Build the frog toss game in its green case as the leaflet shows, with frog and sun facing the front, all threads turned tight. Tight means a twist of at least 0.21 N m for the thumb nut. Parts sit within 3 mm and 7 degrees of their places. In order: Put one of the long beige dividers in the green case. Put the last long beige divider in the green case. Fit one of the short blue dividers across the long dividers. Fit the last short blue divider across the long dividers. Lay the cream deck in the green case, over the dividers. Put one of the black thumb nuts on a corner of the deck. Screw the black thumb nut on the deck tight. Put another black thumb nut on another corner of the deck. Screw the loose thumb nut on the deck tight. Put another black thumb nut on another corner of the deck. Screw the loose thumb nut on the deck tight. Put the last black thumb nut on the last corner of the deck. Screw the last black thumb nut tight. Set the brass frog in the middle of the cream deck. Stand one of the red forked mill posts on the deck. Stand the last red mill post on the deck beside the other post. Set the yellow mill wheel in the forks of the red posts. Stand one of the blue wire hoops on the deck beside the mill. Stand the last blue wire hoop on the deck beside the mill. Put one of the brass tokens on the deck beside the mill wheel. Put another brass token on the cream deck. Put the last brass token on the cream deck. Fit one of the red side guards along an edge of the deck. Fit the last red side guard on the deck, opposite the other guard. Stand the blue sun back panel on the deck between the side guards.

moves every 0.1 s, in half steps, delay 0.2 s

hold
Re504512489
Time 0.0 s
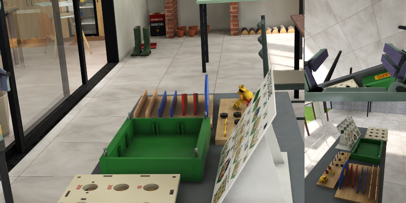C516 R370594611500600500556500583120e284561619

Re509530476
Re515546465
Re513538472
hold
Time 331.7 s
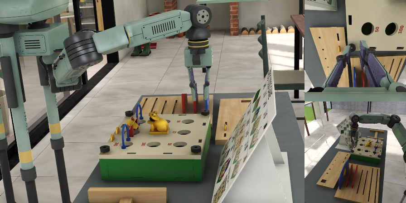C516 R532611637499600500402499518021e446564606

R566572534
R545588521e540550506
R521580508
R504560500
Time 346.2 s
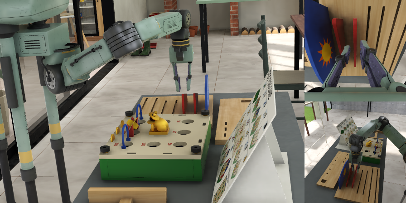C516 R519623703500600500401500513024e473562626

R500546500
R500530500
R500516500
hold
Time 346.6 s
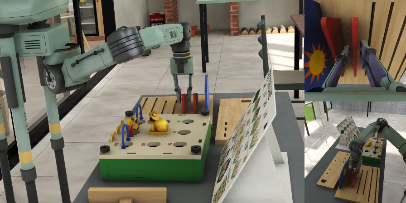C516 R519634703500600500401500513024e475566625

hold
R500498500502500499476
hold
hold
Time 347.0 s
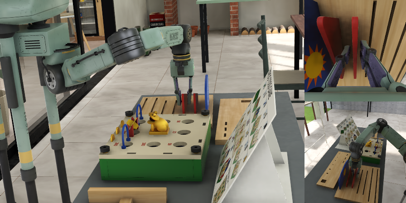C516 R519635704500600500401500513024e475567625

R500500500
hold
hold
hold
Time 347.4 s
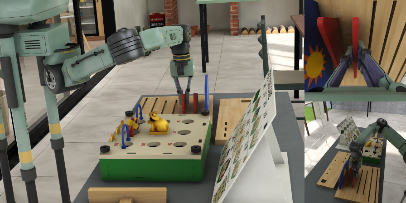C516 R519635704500600500401500513008e475567625

hold
hold
hold
R500486500
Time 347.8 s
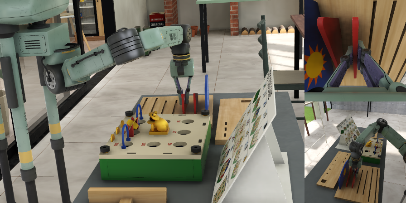C516 R519635703500600500401500513007e475567625

R500472500
R500454500
R500446500e495484504
R500450500
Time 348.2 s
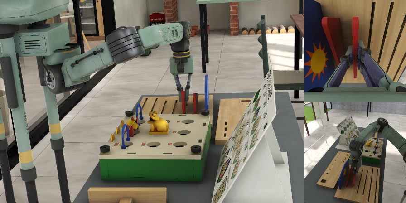C516 R519631704500600500401500513007e474566625

R500464500
R500482500
R500494500
hold
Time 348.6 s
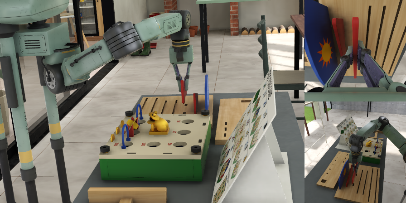C516 R520622703500600500401500513007e473562625

hold
R497496488500492500500
R495494474500482500500
R491490460500474500500
R489488452498468501500
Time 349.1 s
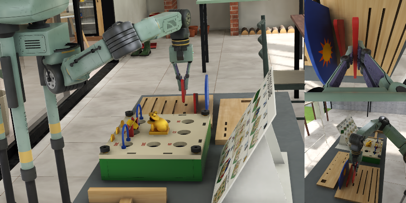C516 R519621702500600500400500509007e473562625

R488486446498462501500
R488488446500462500500
R488488444500462500500
R488486444498462501500
